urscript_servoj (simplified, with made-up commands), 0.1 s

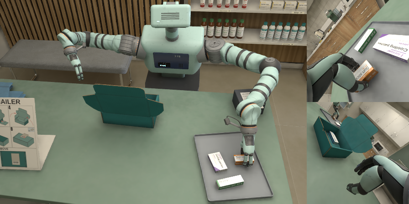R joints -33 69 79 123 140 -83 5, 357 -433 132, 22 12 -97, 84 48 25, 35, tips 13 15 104, 18 63 105, 4 63 105. L joints 100 76 -81 84 92 -67 66, 690 348 21, 0 0 -100, -98 -17 0, 29, tips 13 -17 104, 18 -59 105, 3 -59 105. Torso joints 115. Base. Camera 1428 129 967, -73 -14 -67, -15 99 -4
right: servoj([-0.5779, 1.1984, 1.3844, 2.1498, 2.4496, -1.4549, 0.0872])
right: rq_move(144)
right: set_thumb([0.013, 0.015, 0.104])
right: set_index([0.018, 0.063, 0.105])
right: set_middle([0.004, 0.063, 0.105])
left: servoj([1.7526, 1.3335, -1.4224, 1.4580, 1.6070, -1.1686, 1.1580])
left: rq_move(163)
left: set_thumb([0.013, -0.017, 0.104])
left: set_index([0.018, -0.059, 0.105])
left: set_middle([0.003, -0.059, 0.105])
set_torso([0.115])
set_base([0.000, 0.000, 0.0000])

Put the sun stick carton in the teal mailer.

right: servoj([-0.5781, 1.1971, 1.3851, 2.1500, 2.4504, -1.4557, 0.0868])
right: rq_move(143)
right: set_middle([0.004, 0.064, 0.105])
left: servoj([1.7973, 1.3450, -1.4041, 1.4520, 1.6625, -1.2332, 1.1459])
left: rq_move(211)
left: set_thumb([0.014, -0.034, 0.101])
left: set_index([0.017, -0.049, 0.102])
left: set_middle([0.004, -0.053, 0.103])
set_base([0.000, 0.000, 0.0001])
